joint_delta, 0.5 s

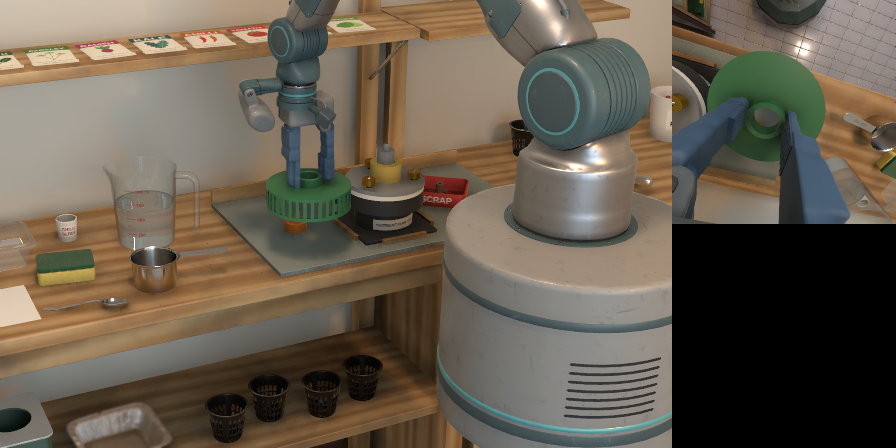R joints -32 49 96 0 34 14, 528 306 154, 1 0 -100, -30 95 0, 45. Torso joints 326. Base. Camera -1252 515 867, 90 -14 -41, -15 -99 2

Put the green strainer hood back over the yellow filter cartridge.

R561422539501542439490 B500500500
